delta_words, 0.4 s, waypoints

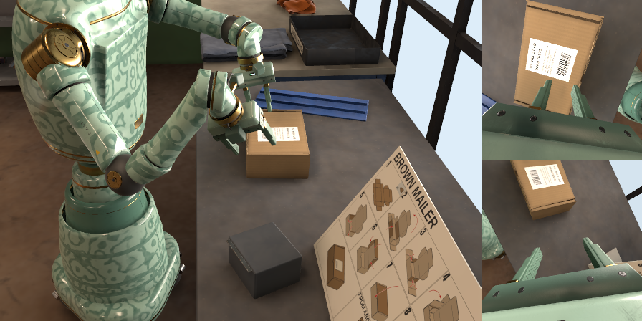R 30 603 979, 42 82 38, 91 -38 -17, 80. L 56 660 1260, 20 97 -16, -98 20 -2, 39. Base. Camera 794, 0 55 83, 100 0 0

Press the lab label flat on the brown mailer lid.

R away 1 tipaway 0 L left 12 up 36 away 118 tipnear 10 ccw 1 tipright 4 open 27 B500500500
